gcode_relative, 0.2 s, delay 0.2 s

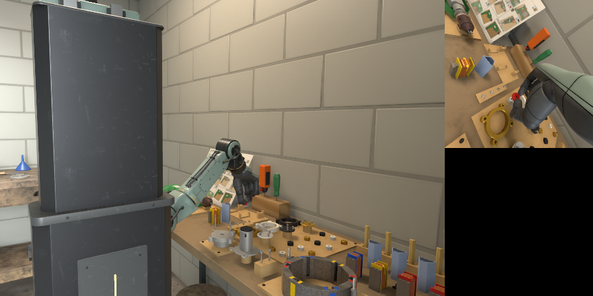R 159 -598 105, -15 -9 -98, 46 -89 2, 4, tips 24 40 129, 24 72 130, 8 54 76, -13 51 67. Base. Camera -755 149 431, 82 -56 -9, -57 -82 1

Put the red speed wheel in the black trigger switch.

G91 G1 X0.3 Y-0.1 Z0.2 A0.0 B0.0 C0.0 S0.0
M100 (base) 42.4 -0.1 -0.3
